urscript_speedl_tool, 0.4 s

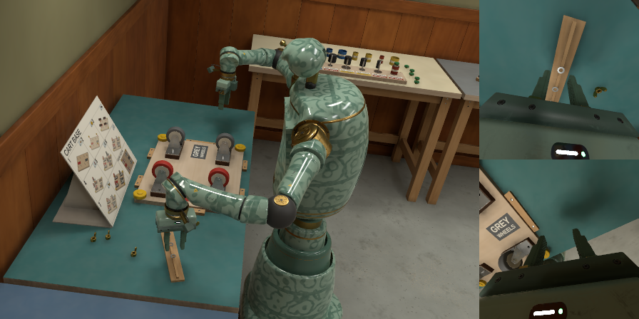R 38 916 2018, -1 100 0, 35 0 94, 52. L -77 1018 1195, 1 100 1, -96 1 -27, 35. Base. Camera 1073, 6 50 86, 99 -12 0

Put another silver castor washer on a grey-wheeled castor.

speedl(in_tool([0.000, 0.000, 0.000, 0.00, 0.00, 0.00]), a=5) # right
rq_move(135) # right
speedl(in_tool([0.006, 0.003, 0.003, -0.01, 0.00, 0.02]), a=5) # left
rq_move(174) # left
set_base([0.000, 0.000, 0.000])
